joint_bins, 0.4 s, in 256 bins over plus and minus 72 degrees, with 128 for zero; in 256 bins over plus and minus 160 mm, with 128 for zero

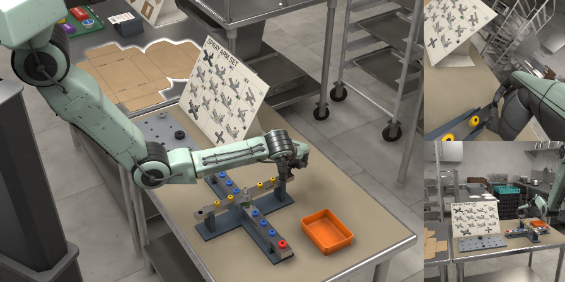R joints 48 23 73 31 -69 -52, 579 -377 101, 7 0 -100, 100 0 7, 4, tips 22 39 129, 25 72 130, 8 54 75, -14 52 68. Torso joints 829. Base. Camera -636 -864 1265, 66 42 -62, 50 -86 -4

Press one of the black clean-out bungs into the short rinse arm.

128 128 125 128 130 127 0 128 128 128 128 128 128 128 128 128 128 128 128 128 128 128 128
